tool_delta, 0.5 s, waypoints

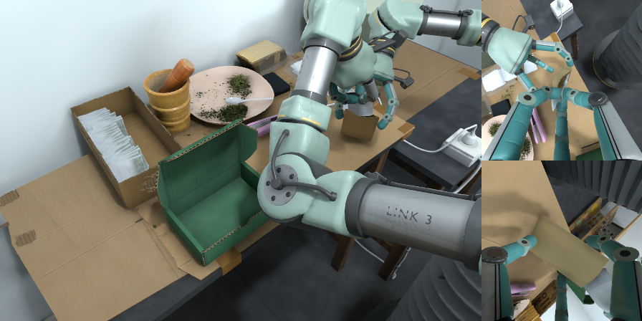R 267 547 648, -28 70 -66, -28 -72 -64, 88, tips 0 -52 147, 45 26 147, -45 26 147. L 229 447 600, 40 88 27, 60 -3 -80, 2, tips 0 9 145, 8 -5 145, -7 -4 144. Base. Camera 619, -1 72 69, 100 2 0

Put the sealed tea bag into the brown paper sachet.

R500500500500500500498t500500500i498500499m502500500 L504509508519491501499t500499499i497502498m503501499 B500500500
